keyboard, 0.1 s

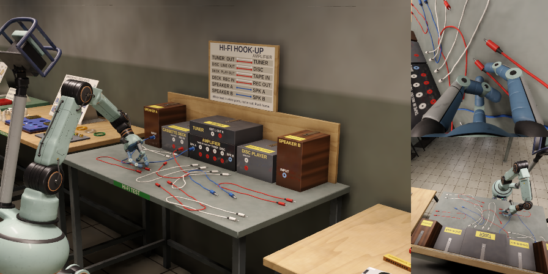R -282 715 2369, 52 71 -48, -51 71 49, 28, tips 0 28 102, 17 10 147, -16 10 146. Base. Camera 745, 0 24 97, 100 0 0

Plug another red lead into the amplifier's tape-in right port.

> d1 f5 s1 x1
